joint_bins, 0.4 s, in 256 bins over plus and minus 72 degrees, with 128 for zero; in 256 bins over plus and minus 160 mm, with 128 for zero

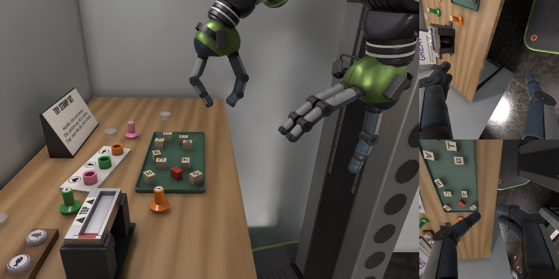R joints -52 -23 118 -28 -70 -113, 287 -9 164, -4 17 -98, -99 12 6, 29, tips 0 -24 145, 12 22 147, -12 22 147. L joints 1 -52 129 0 -87 -1, 190 221 157, 51 0 -86, -86 0 -51, 126, tips 0 75 145, 12 -74 147, -12 -74 147. Torso joints 814. Base. Camera 474 566 370, -25 -86 -44, -96 27 2

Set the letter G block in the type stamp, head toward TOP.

127 127 129 127 128 129 59 128 128 128 128 128 128 128 128 128 126 127 128 128 129 130 255 128 128 128 128 128 128 128 128 128 128 179 145 141
